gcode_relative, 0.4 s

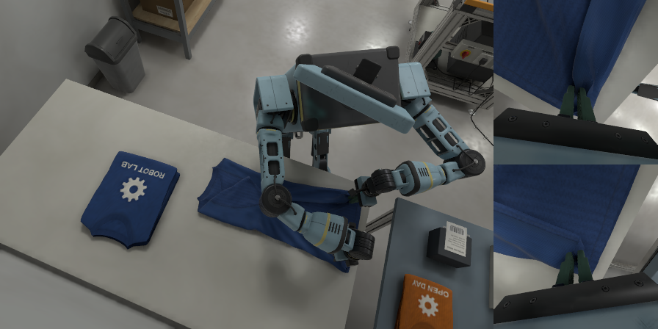R 585 -49 21, 4 -1 -100, 5 100 -1, 9. L 369 67 19, -2 -17 -98, -99 11 1, 8. Base. Camera 668 -468 1159, -41 10 -91, 16 99 4

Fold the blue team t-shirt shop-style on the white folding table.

T1 G91 G1 X0.0 Y4.1 Z-0.8 A0.0 B0.0 C0.0 S6.1
T2 G91 G1 X-4.8 Y0.1 Z0.3 A0.0 B0.0 C0.0 S5.2
